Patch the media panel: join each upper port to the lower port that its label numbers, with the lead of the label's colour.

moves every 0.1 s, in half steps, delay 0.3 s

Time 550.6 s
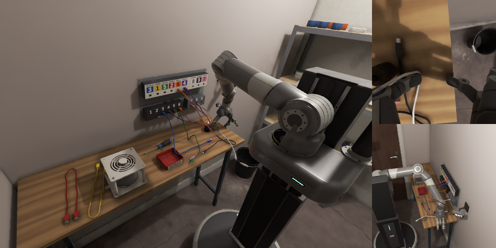C533 R579678525499600500591501541054t500460662i530625657m500538664r470625657e548548454

R513490443500506500500
R516488440500508500500t500500501
R515486437501508498500
R514482433501506498500
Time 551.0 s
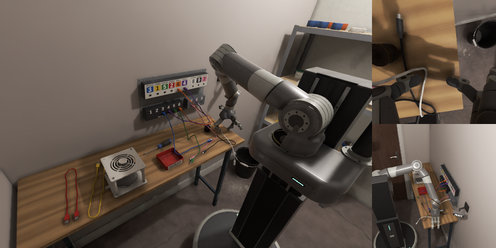C533 R582676512499600500593500537054t500460662i530625657m500538664r470625657e544541450

R516478429503506497500
R516476427505508498500
R516476427504508500500
R516482429504508500500
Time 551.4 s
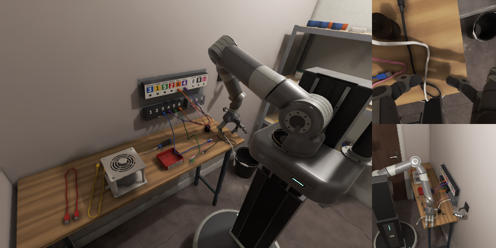C533 R585672498500600502595499532054t500460663i530625657m500538664r470625657e541533445

R515490431506508500500
R513498435508508501500
R513504436508506501500e477504481
R510508444506506502500e436546466
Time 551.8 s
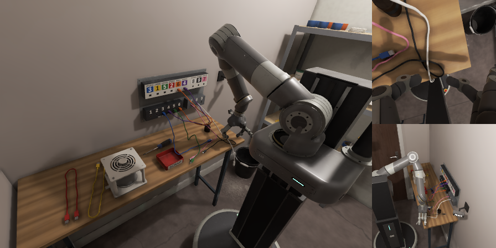C533 R588668482501600507597497526054t500460663i530625657m500538664r470625657e539522439

R507506453506504500500e422566456
R503502475e453544472
R502500494502500501500e488514493
Re498502499
